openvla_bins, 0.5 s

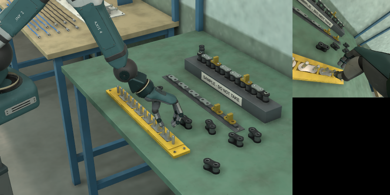R 70 82 1593, 11 91 41, 99 -13 1, 23, tips 15 28 125, 21 65 125, 4 66 125. Base. Camera 950, -5 -86 -50

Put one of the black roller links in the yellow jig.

128 121 125 133 128 137 62 128 128 128 128 128 128 128 128 128 128 128 128
